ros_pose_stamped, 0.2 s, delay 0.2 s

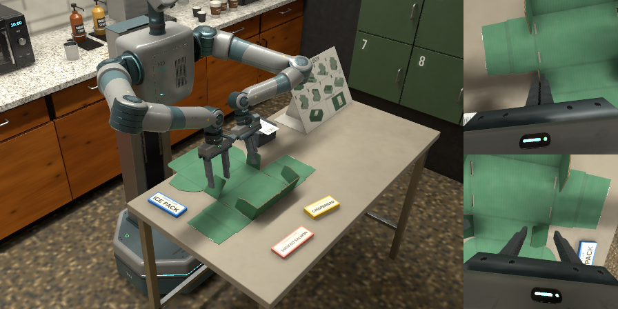R 517 -132 72, 14 0 -99, 0 -100 0, 72. L 508 89 39, 37 0 -93, 0 -100 0, 2. Base. Camera 1485 -1128 1155, -55 61 -57, 74 68 1
right_pose: {position: {x: 0.5170, y: -0.1325, z: 0.0716}, orientation: {x: 0.997, y: 0.000, z: 0.072, w: 0.002}}
right_gripper: {position: 0.0718}
left_pose: {position: {x: 0.5078, y: 0.0893, z: 0.0394}, orientation: {x: 0.982, y: 0.001, z: 0.189, w: 0.001}}
left_gripper: {position: 0.0021}
base: {forward: 0.0000, left: 0.0000, turn_left: 0.000}

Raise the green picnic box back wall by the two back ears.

right_pose: {position: {x: 0.5152, y: -0.1397, z: 0.1006}, orientation: {x: 0.988, y: 0.000, z: 0.151, w: 0.001}}
left_pose: {position: {x: 0.5078, y: 0.0890, z: 0.0386}, orientation: {x: 0.982, y: 0.001, z: 0.188, w: 0.001}}
left_gripper: {position: 0.0000}
